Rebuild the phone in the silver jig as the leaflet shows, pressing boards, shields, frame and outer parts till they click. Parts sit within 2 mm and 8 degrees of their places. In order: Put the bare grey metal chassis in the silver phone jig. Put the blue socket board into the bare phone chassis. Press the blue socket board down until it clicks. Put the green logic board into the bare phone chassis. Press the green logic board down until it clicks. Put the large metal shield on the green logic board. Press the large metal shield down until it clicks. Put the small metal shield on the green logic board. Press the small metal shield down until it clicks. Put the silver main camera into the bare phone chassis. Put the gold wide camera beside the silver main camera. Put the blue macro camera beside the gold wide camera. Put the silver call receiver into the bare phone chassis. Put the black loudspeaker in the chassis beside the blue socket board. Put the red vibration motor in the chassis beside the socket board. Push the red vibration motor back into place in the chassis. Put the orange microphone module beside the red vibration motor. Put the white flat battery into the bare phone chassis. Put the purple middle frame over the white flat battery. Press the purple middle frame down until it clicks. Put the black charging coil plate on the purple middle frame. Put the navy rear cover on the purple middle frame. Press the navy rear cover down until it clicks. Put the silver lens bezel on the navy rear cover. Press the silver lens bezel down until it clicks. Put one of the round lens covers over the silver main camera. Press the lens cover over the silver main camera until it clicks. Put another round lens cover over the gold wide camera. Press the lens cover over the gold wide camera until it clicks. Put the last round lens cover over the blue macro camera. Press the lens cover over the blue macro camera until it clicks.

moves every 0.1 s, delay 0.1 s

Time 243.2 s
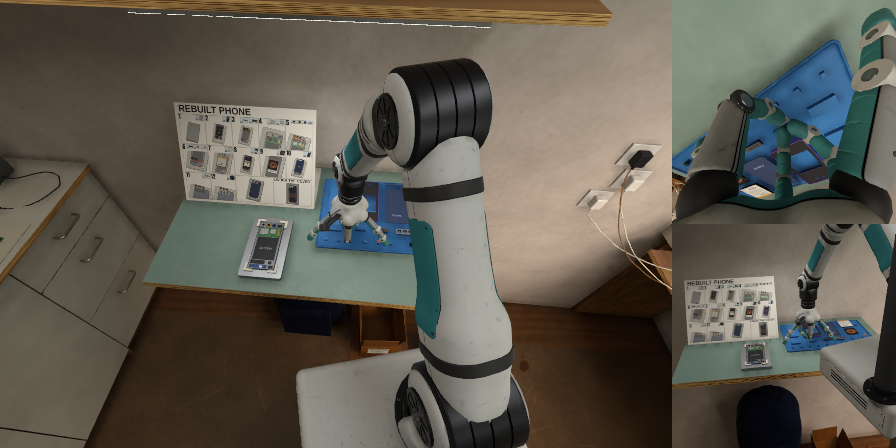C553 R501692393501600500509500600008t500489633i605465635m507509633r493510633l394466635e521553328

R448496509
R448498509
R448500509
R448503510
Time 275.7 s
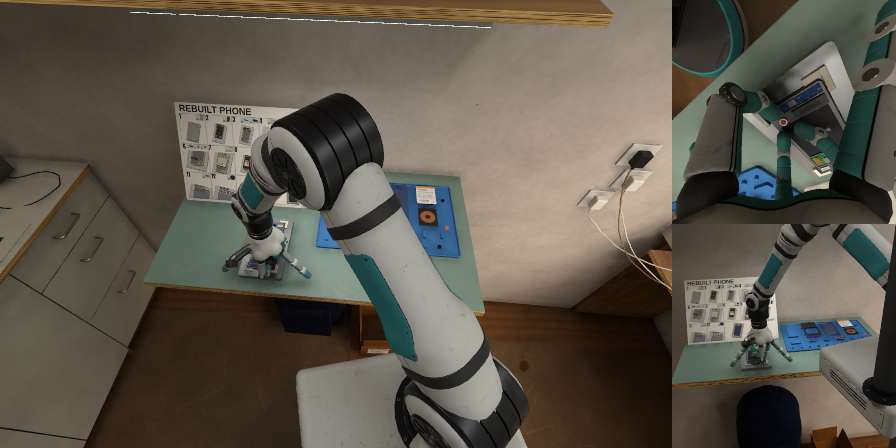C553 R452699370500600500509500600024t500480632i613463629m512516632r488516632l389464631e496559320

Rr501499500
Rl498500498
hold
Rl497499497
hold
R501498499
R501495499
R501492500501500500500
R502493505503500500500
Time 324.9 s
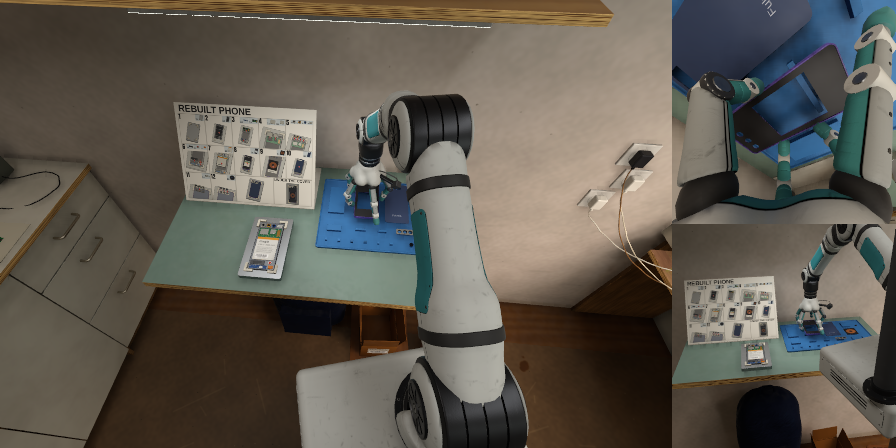C553 R520694427500600500400500509082t500451647i606465635m529540646r471539647l394466635e530571344

R471485475
R463487469
R460490466
R458493466
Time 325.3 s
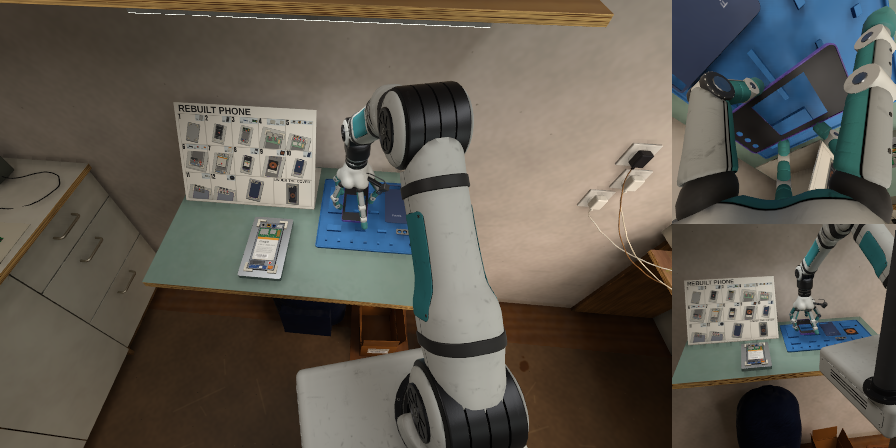C553 R507689417500600501400500509082t500451647i606465635m529540646r471539647l394466635e523562337

R457495468499500500500
R457497470
R455498472
R454499474500500500500
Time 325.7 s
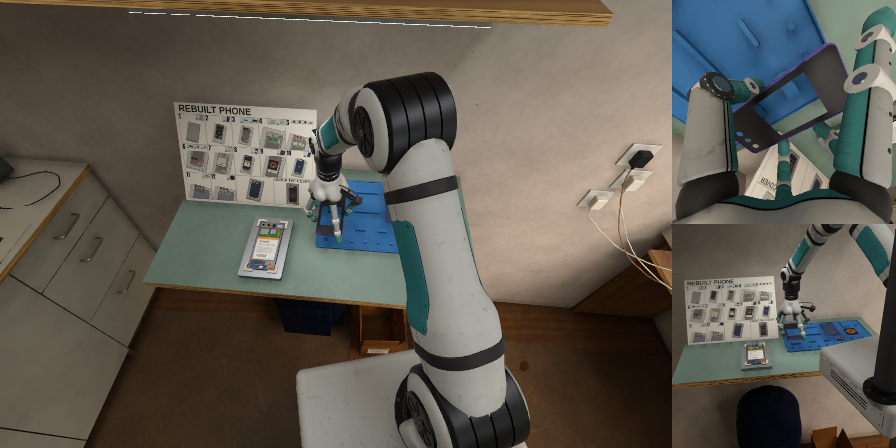C553 R489688403501600500400501509082t500451647i606465635m529540646r471539647l394466635e514558330

R453500476
R453502477
R452503478499500500500
R453503480
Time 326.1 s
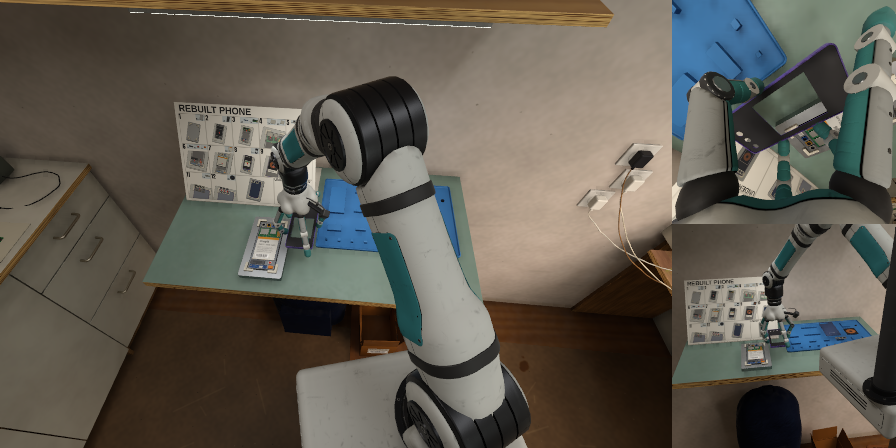C553 R468688393502600500400502509082t500451647i606465635m529540646r471539647l394466635e505559326

R455504480500500500500
R463506483
R475507488
R487506493
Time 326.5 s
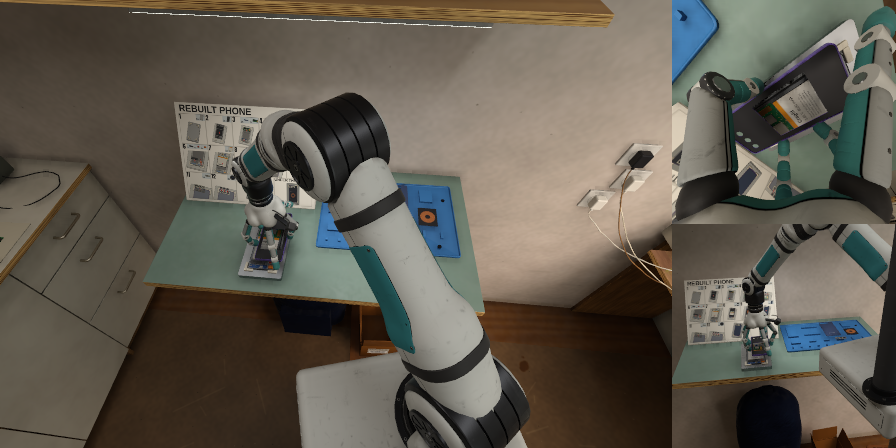C553 R450691386503600500400503509082t500451647i606465635m529540646r471539647l394466635e496563324

R494502496
R498500498
hold
hold
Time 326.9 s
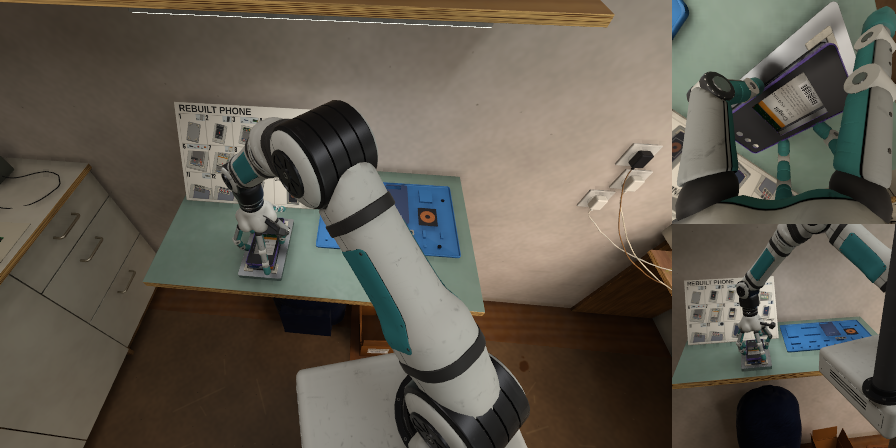C553 R447692385502600500400502509082t500451647i606465635m529540646r471539647l394466635e495564324

hold
hold
hold
R502499499
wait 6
R501503498501500500500m500497500r502498500
R501507498
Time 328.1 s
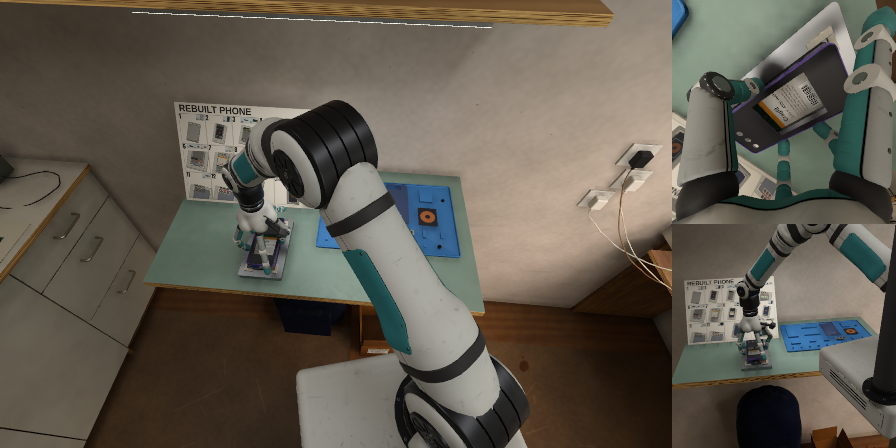C553 R447693385502600500400502509082t500451647i606465635m529540647r471539647l394466635e495564324

R501508498501499500500
R501505499
R501503499
R501502499r500496499
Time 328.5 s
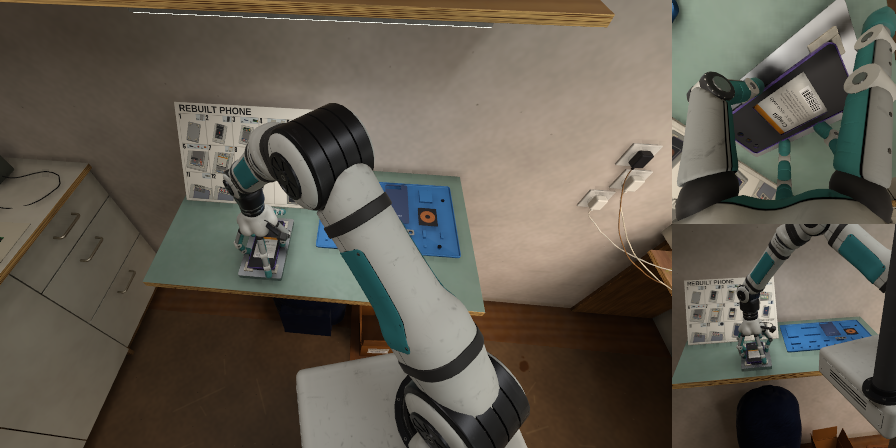C553 R447696385502600501400502508082t500451647i606465635m529539647r472540647l394466635e494565325

R501501499
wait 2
Rt500502500m500499500r500499500
Rt500501500m500500501r501500500
Rt500499500m500501500r500501500
Rm501501500r499501500
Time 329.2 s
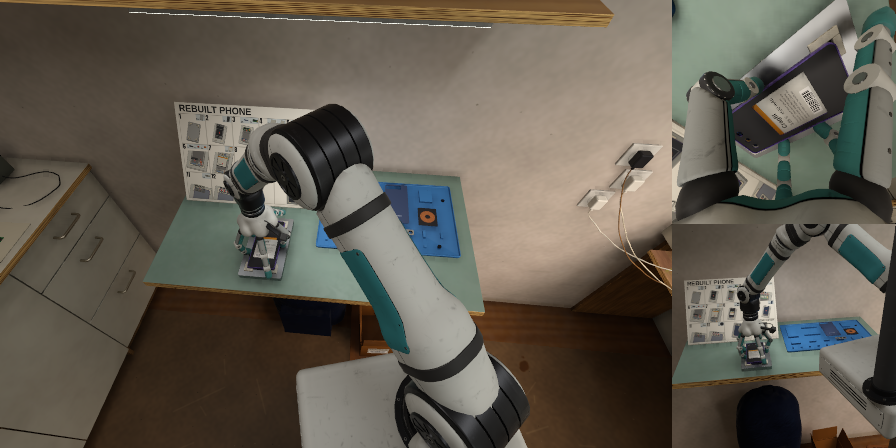C553 R447696385502600501400502508083t500450647i606465635m529539647r472540646l394466635e494565325

Rt500499500m501502500
Rt500499500m502502500r499501500
Rt500496500m504505500r497503500
Rm504505500
Rt500498500m504505501
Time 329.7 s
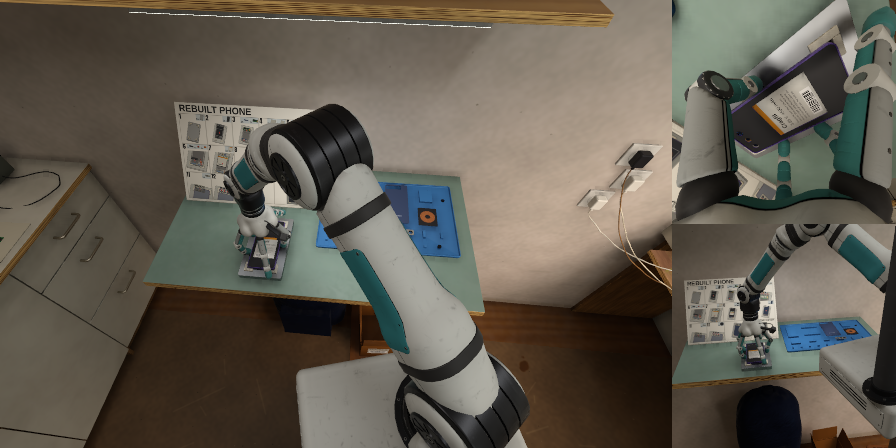C553 R447697385502600501400502508088t500447647i606465635m530541646r470542646l394466635e494565325

Rm504505501
Rr500501500
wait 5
R501497499
R501493499
R501491499i501500499m501500500r499501500l499500499
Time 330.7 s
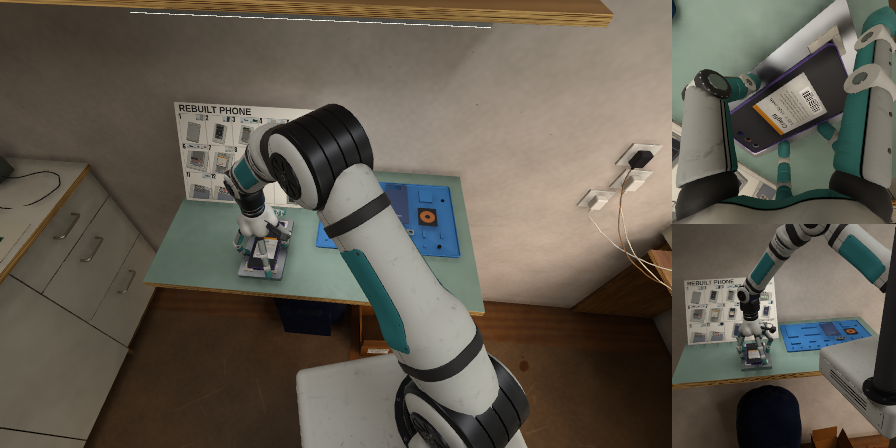C553 R447696384502600501400502508094t500446647i606465635m534546647r469543646l394466635e494565325

R501491499i504499497m499498500l496499497
R501494499i505499496m498498500l496498496
Ri506498494l496498497
Ri504499496l496499497
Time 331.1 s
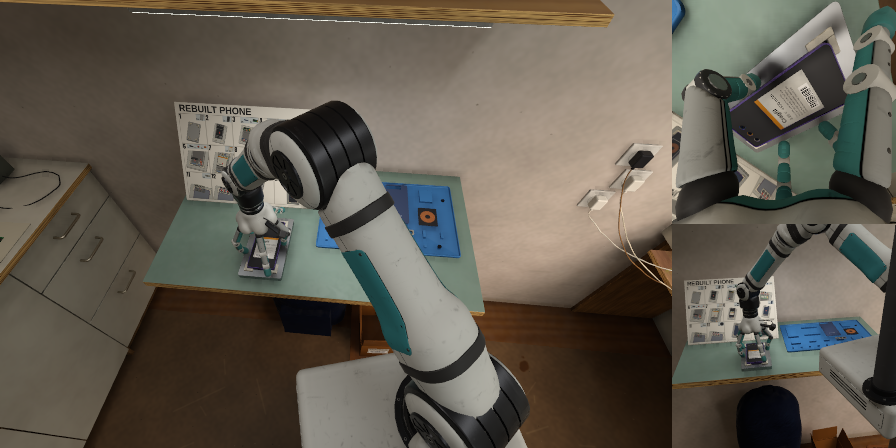C553 R447693384502600501400502508094t500446647i609465633m533545647r468544646l393465634e495564324

Ri503499497l496499497
Rt500502500m499499500r501499500l496499496
R502498500t500505500m497496500r503496500
R502498500500501501500t500508500m495493500r505493500
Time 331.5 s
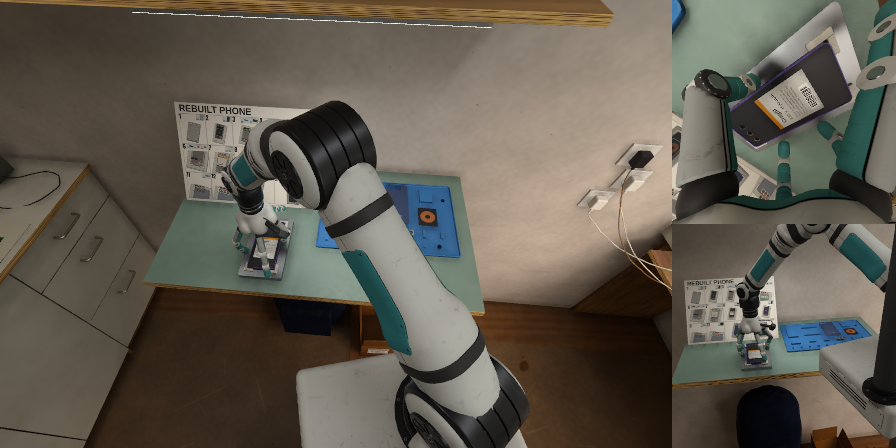C553 R447693384502600501400502508092t500447647i612463629m532544647r468544646l389464631e495564324

Rt500510500m493491500r506491500
Rt500511500m493491500r507490500
Rm493491500r506491500
R502499499500500501500t500509498i498501501m495493498r504494499l502500502
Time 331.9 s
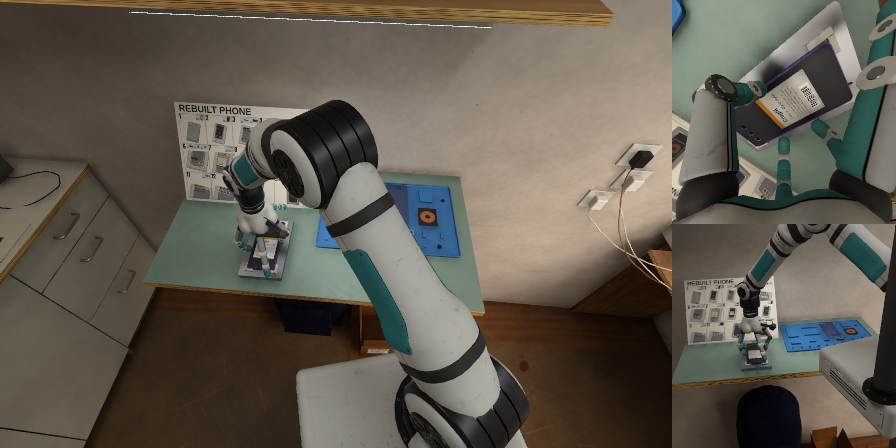C553 R447693385501600501400501509068t500459647i613463629m525535647r475534646l387464629e495563324

Rt500501500i501500500m499499499r501500500l500499500
R502499499499500501500t500502500m499498500r501499500l499500500
Rt500507498i500500501m496494498r504494498l501501501
Rt500518493i495501504m490486495r510486495l504502504
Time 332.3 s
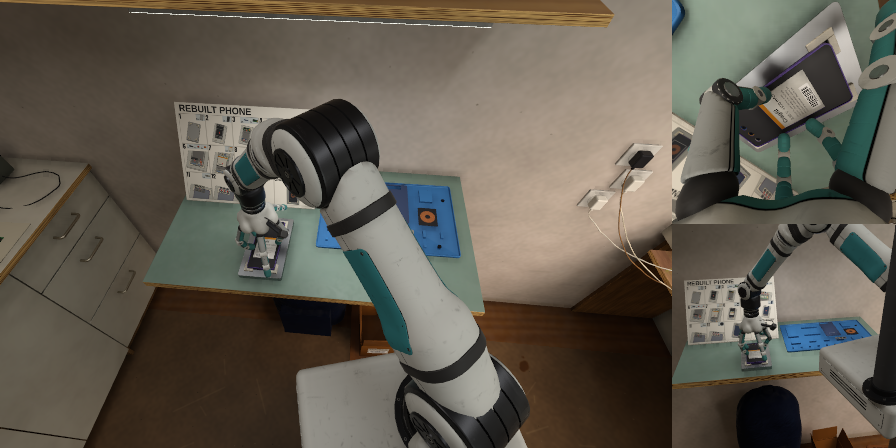C553 R447693385500600500400500509059t500463646i613463629m522530646r478531646l387463629e496563324

R501502499t500499500i500500501m500501500r500501500l500500499
R501506499t500493503m503504502r497504502l497499497
R501507499i503499497m505507503
R501506499
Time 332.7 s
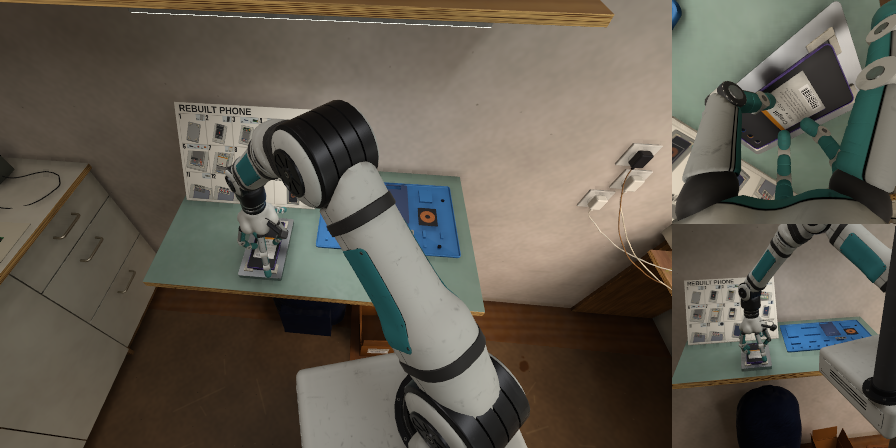C553 R447695385500600500400500509050t500467645i611464630m519526645r481527645l390465632e495564325

R501509499t500496502m502504502r497503502l496499496
R501512499m503505502r497504502
R502514499t500495502l497499497
R502516499m504506502r496505502
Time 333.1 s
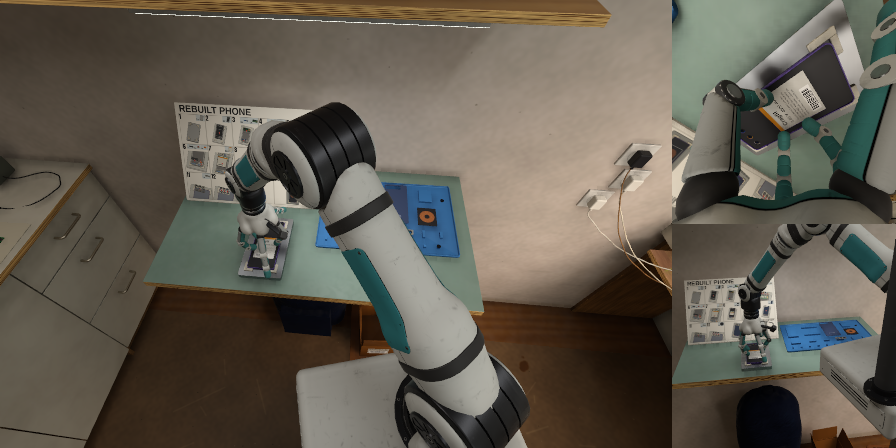C553 R447695386500600500400500509050t500467645i613463629m519526645r481527645l389464631e494565326

Rt500494503m504507503r496506503
Rt500494503r495506503
Rt500493503m505508504r495507504
Rm505509504r494507504
Rt500492503r494508504
Rt500492504m506511505r493509504
Rt500491504
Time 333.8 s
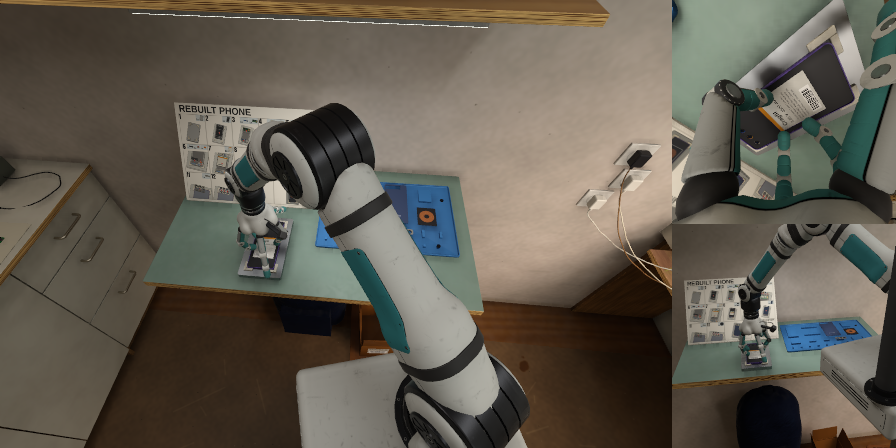C553 R446695386500600501400500509050t500466645i613463629m519526645r481527645l389464631e494565327

R502510499t500490504m507512505r492510504
R502503499m507513504r492510504
R502497499t500489504r492511504
R502492498m507512503r493509503
R501492498
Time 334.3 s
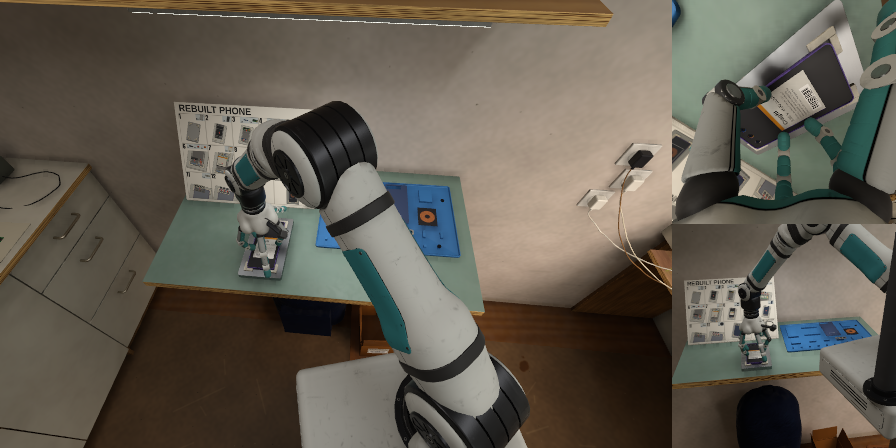C553 R447694385500600500400500509062t500461648i613463629m523531648r477531648l388464630e496563324

Rt500501499m500500499r500501500
R502498499t500506498m496492498r505495498
Rt500507497m495491497r506493497
R503498500t500503498m498496498r503496498
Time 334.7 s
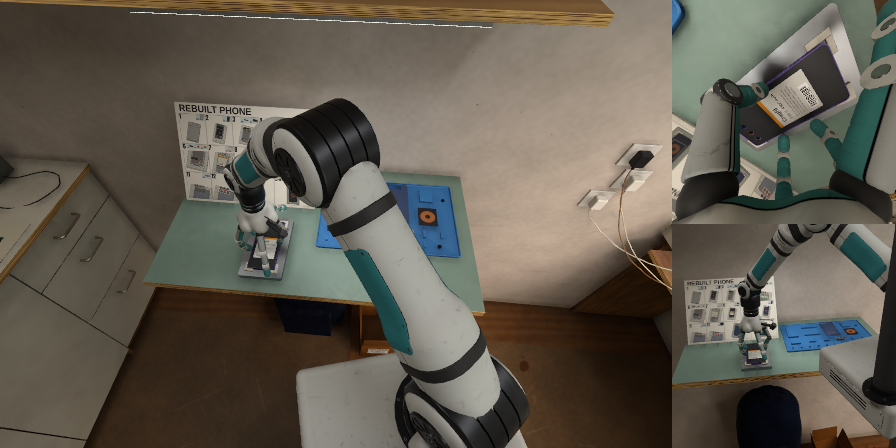C553 R447692384500600500400500509066t500460648i613463629m524534648r476534648l388464630e496563324

R508494501500503500500t500497499m501502499r499502499
R517491503500506500500t500494500m503504500r497504500
R531490506500511501500
R543492509500515500500
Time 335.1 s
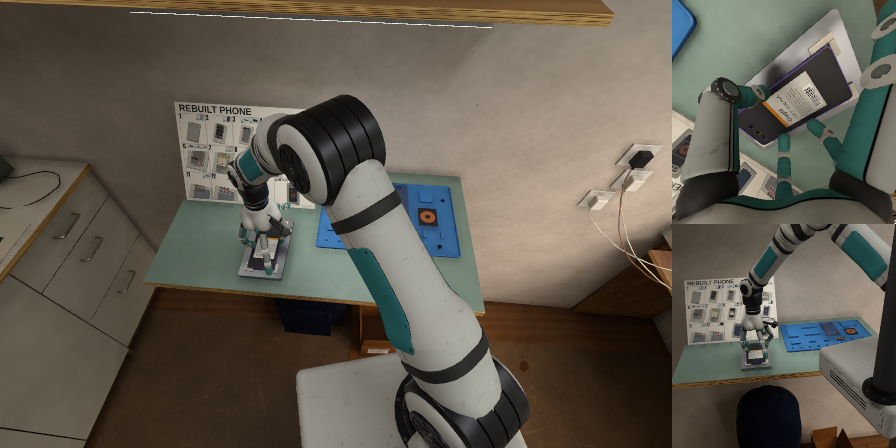C553 R452690386500600500401500515067t500458647i613463629m524534647r476534647l388464630e500560324

R549494510500517500500
R550497510500518500500
R550498511500519500500
R550497511500518499500
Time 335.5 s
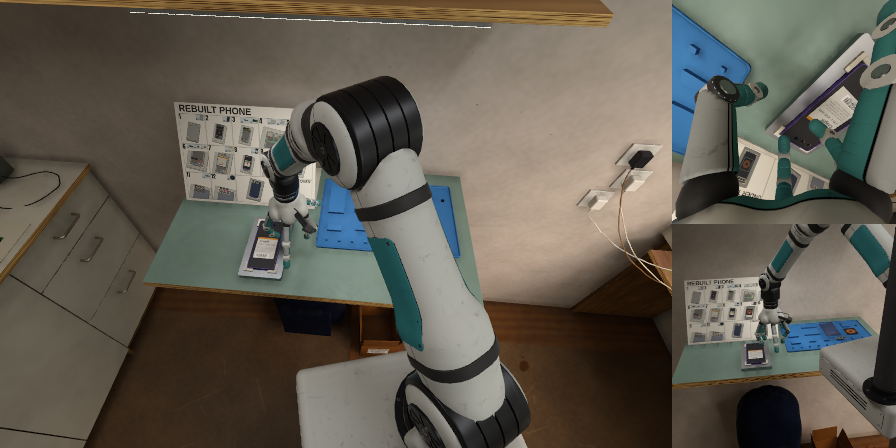C553 R472688390499600500408499540070t500457647i613463629m525535647r475535647l388464630e510555325

R550497510500518499500
R550497510500518500500
R550497511501518500500
R550498511500518499500
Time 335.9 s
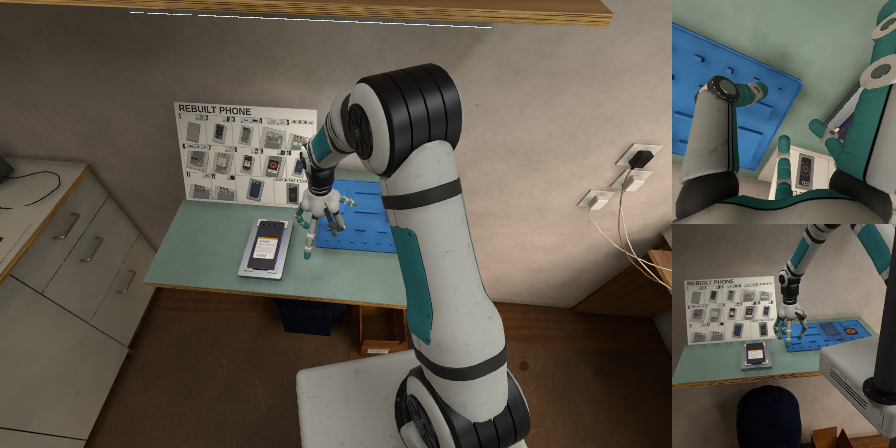C553 R493687395499600500423499563070t500457647i613463629m525535647r475535647l388464630e520553327

R550499511500518499500
R550499511500518500500
R550500510500518500500
R550501511500518499500
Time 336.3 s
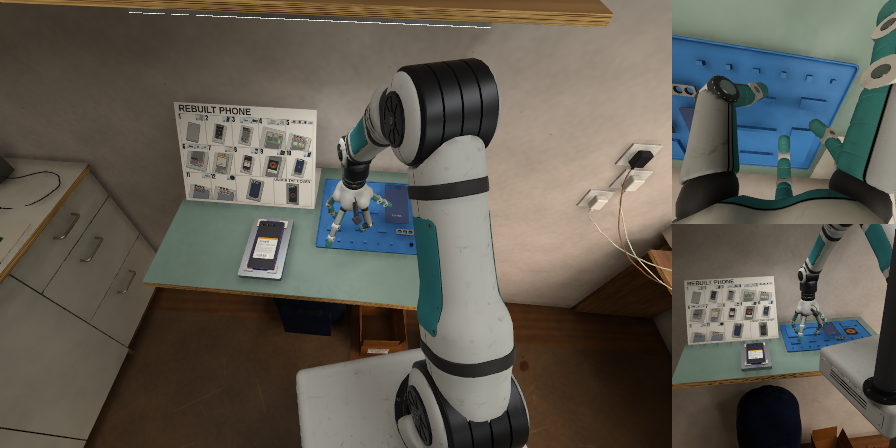C553 R514687400499600500442500582070t500457647i613463629m525535647r475535647l388464630e529553329

R550502511500518499500
R550502511501518500500
R550502510501518500500
R550502510500518499500
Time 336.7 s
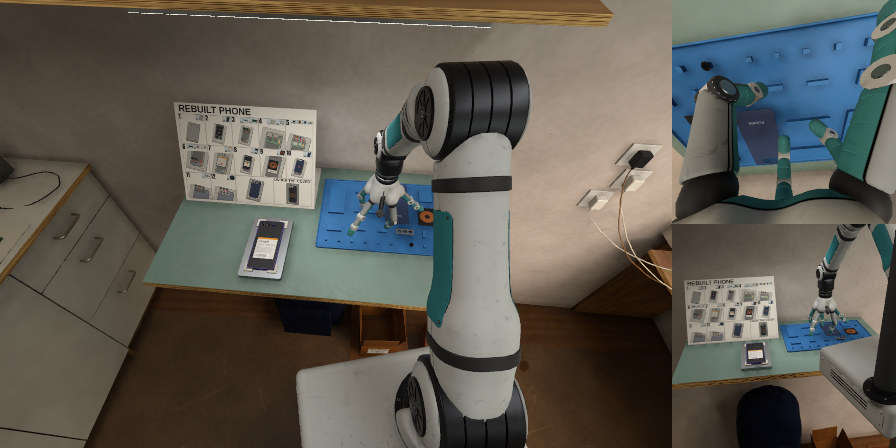C553 R535688405499600500467500594070t500457647i613463629m525535647r475535647l388464630e539555332

R549502510500518499500
R549503511500518500500
R548505510500518500500
R544508509500516499500
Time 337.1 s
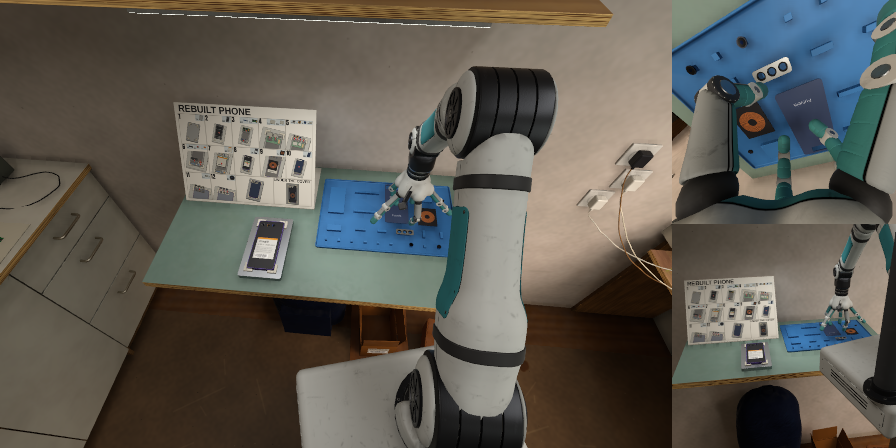C553 R556690410499600500493500600070t500457647i613463629m525535647r475535647l388464630e548560336

R531509506501512499500
R519509503501508500500
R509506501
R504503500500501499500
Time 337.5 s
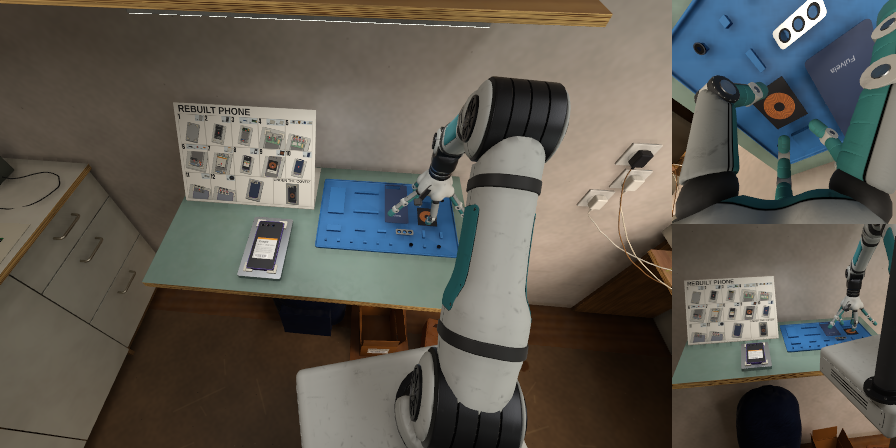C553 R568694413499600500509500600070t500457647i613463629m525535647r475535647l388464630e553564338

hold
hold
R500499499
hold
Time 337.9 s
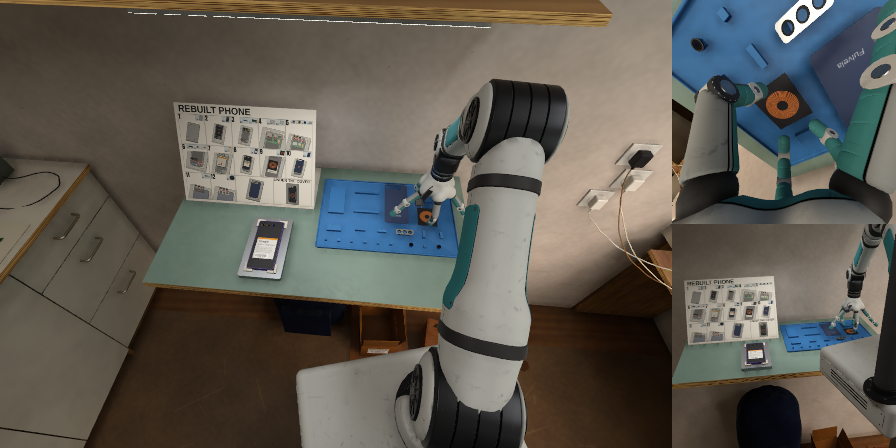C553 R569695413500600500509500600070t500457647i613463629m525535647r475535647l388464630e553564338

hold
hold
R499499499
hold
R499500499
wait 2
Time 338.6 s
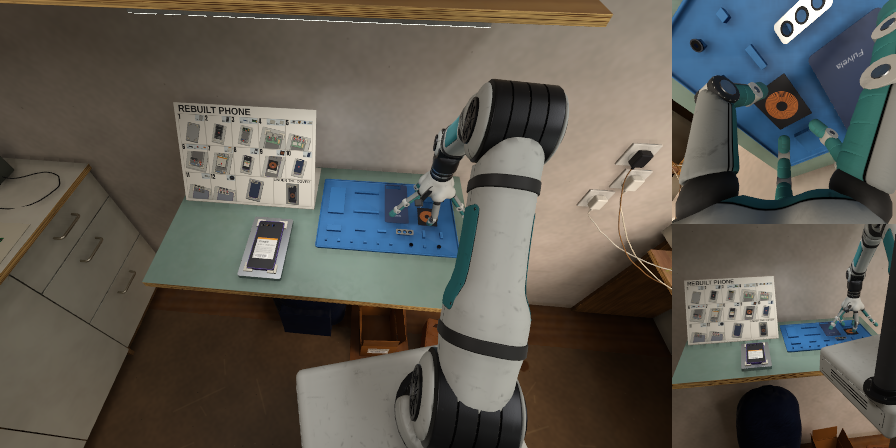C553 R568695413500600500509500600070t500457647i613463629m525535647r475535647l388464630e553564338

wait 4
R500501499
R500503499
R500504500
R501504500
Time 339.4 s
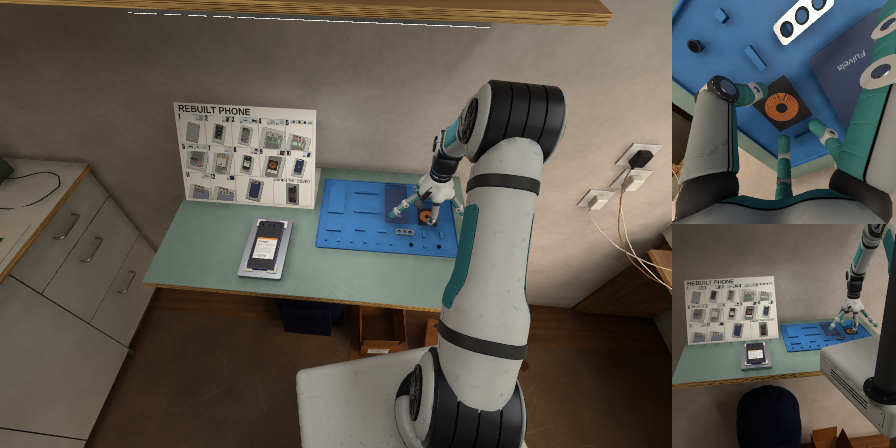C553 R568696413500600500509500600070t500457647i613463629m525535647r475535647l388464630e553565339

R501505499
R500506499
R500504499
hold
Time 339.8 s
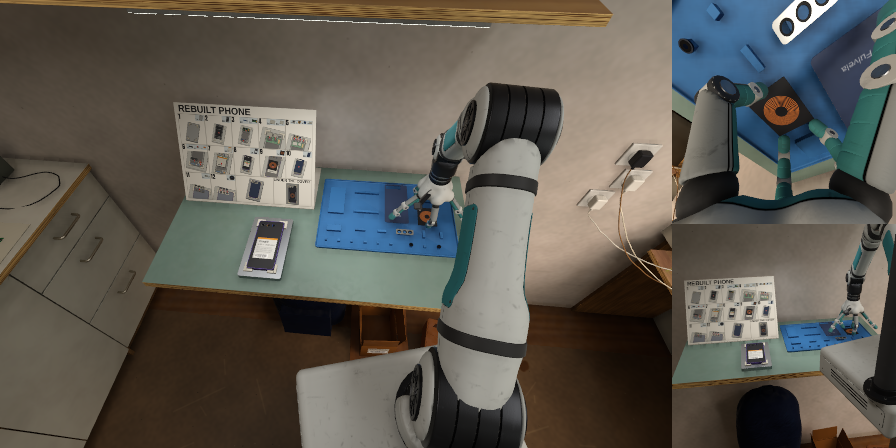C553 R568698413500600500509500600070t500457647i613463629m525535647r475535647l388464630e553566340

hold
Rt500502500m499498500r502498500l499499499
Rt500506500m497496500r503496500
Rt500503500m499498500r501498500
Rt500504499i499500501m498497499r502497499
Rt500508498i497501503m496494498r504494498l504502503
Ri495502505l506502506
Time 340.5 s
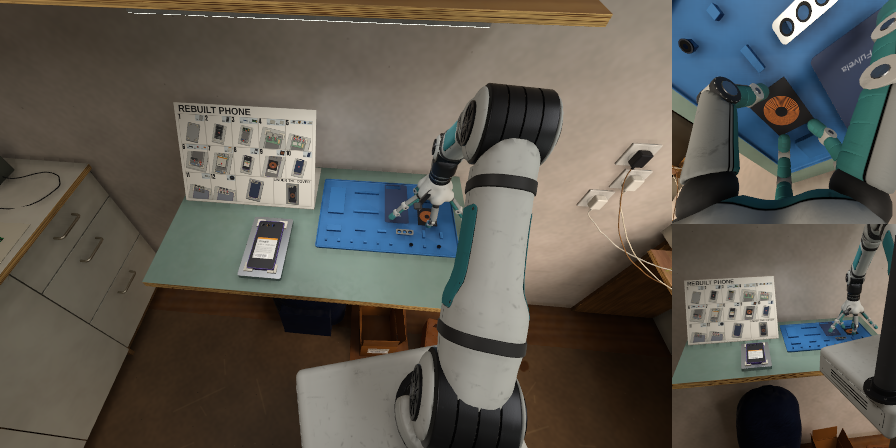C553 R569698414500600500509500600063t500461646i612464630m523532646r477532647l389464630e553566340

Ri494502505l506502505
Ri494502505l506502505
Ri494502505l506502505
R500500498i494502504l506502505
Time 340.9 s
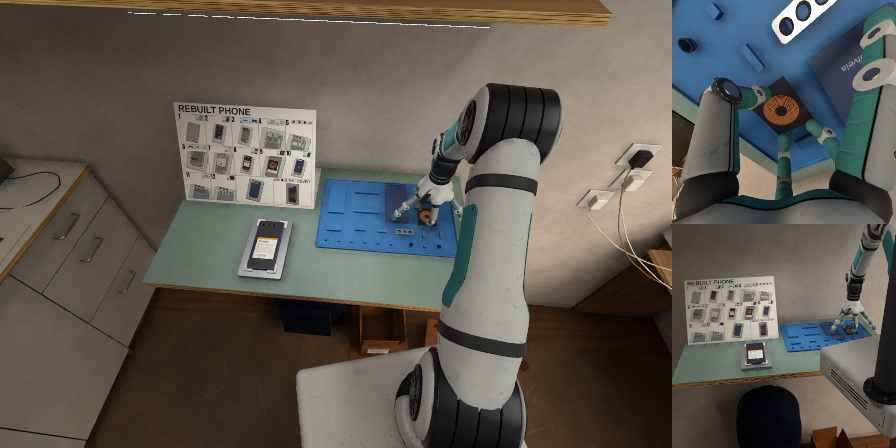C553 R569698414500600500509500600061t500462646i605466636m523531646r478531646l396466637e553566340

R500498498i494502504l505502503
R500495498i494502504l501500501
R500492499i494502504
R500492499i494502504r502496499l502500501
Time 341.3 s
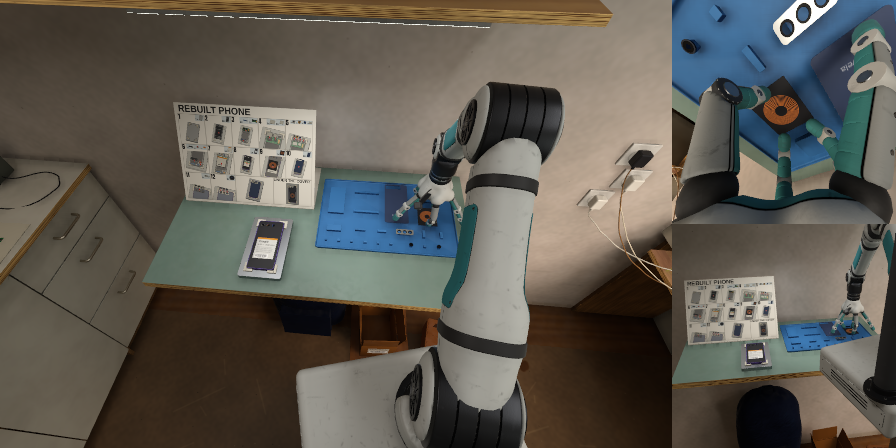C553 R568697413500600500509500600061t500462646i598468641m522531646r478531646l398467639e553565339

R500495500l500500499
hold
hold
hold
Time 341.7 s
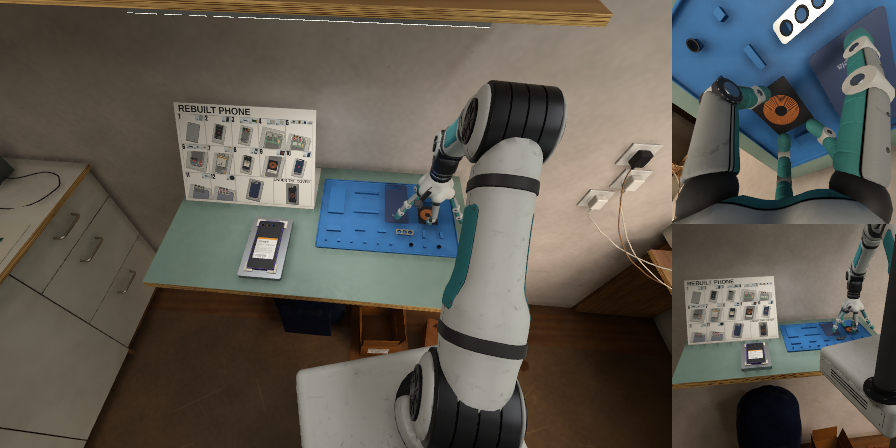C553 R568696413500600500509500600061t500462646i594470643m522531646r478531646l403468642e553565339

R493492497
R484486494
R468485491
R456488488
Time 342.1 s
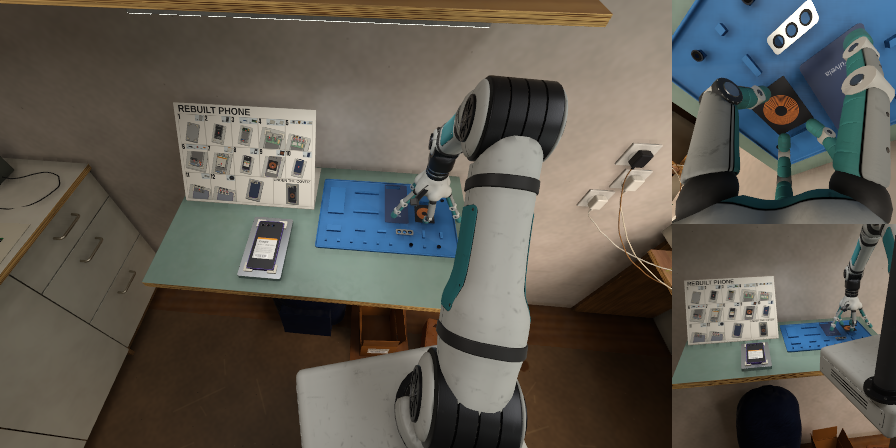C553 R561692411500600500509500600061t500462646i594470643m522531646r478531646l403468642e549561336

R448491486
R447494485
R447496485
R448496486
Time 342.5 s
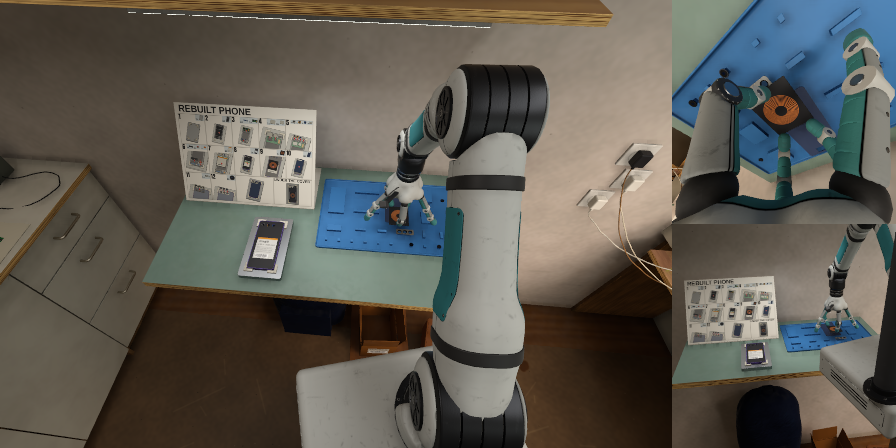C553 R539689406501600500510500600061t500462646i594470643m522531646r478531646l403468642e539555332

R448496486
R448496486
R448497485
R448498486
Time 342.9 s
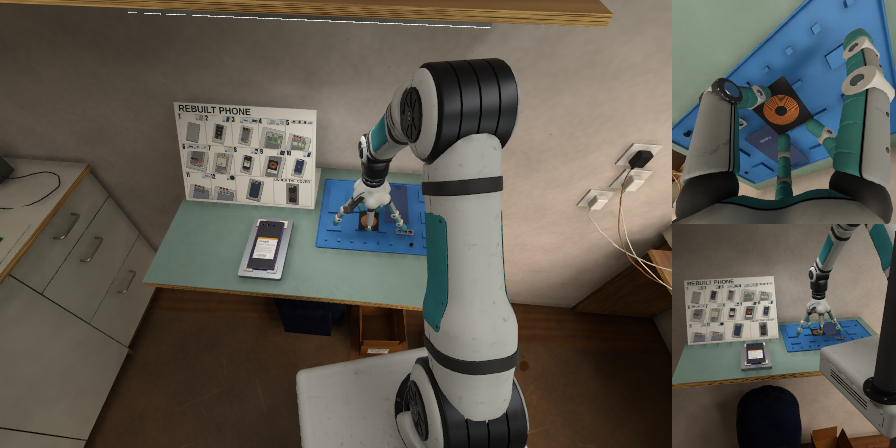C553 R516688400501600500509500600061t500462646i594470643m522531646r478531646l403468642e528553329

R448498486
R448499486
R448500486500500500500
R448501486
